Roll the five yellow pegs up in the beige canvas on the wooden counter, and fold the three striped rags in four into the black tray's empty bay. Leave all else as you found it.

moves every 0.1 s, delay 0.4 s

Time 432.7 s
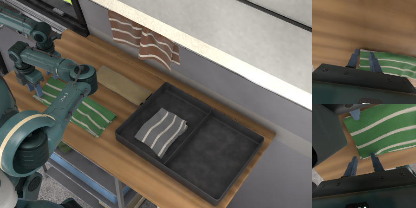C551 R386818523506600499579495439040e445755482 L398819545501600493580495440031e329734556

R500501500500500500500
hold
hold
hold
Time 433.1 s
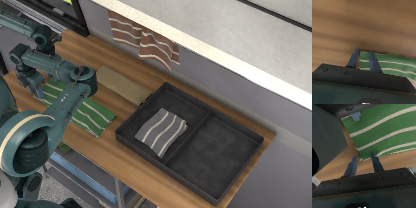C551 R387821523506600499579495439040e444756482 L398822545501600493580495440031e330736556

hold
R500502500 L499503499
R500503500
R500503500
R500503500 L499503500
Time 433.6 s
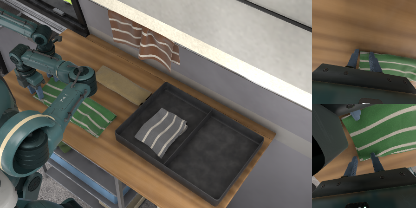C551 R386821523506600499579494439040e444757482 L398822545501600493580495440031e330736556

R500503500
R501504500 L500501500
L500503500
hold
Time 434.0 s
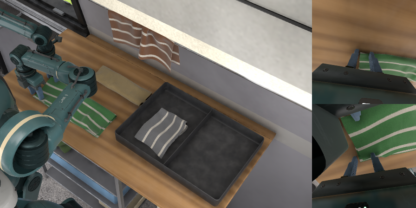C551 R386823523506600499579494439040e444757481 L398823545501600493580495440031e330736556

hold
hold
L499501500
R501503500499500499500 L499502499
